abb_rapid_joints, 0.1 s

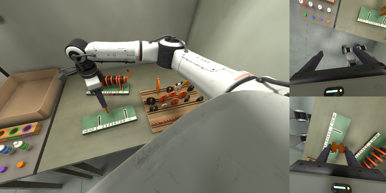R joints 82 19 -83 74 -98 92 -27, 535 -89 155, -1 0 -100, 99 -15 -1, 57. L joints 116 64 -89 118 -68 106 -123, 360 280 343, 0 0 -100, 0 -100 0, 128. Torso joints 371. Base. Head -38 49. Camera 131 -48 587, 51 -40 -76, -61 -79 0
T_ROB_R: MoveAbsJ [82.1,18.8,-83.3,74.0,-97.9,92.3,-26.6], vmax, fine, tool0;
T_ROB_R: g_MoveTo 56.9;
T_ROB_L: MoveAbsJ [116.1,63.9,-89.2,117.8,-68.0,105.6,-122.9], vmax, fine, tool0;
T_ROB_L: g_MoveTo 128.0;
Set_torso [371.0];
Set_base [0.0,0.0,0.0];
Set_head [-37.9,49.3];

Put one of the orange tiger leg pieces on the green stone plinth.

T_ROB_R: MoveAbsJ [81.0,13.3,-83.8,70.8,-99.2,90.9,-16.3], vmax, fine, tool0;
T_ROB_R: g_MoveTo 47.0;
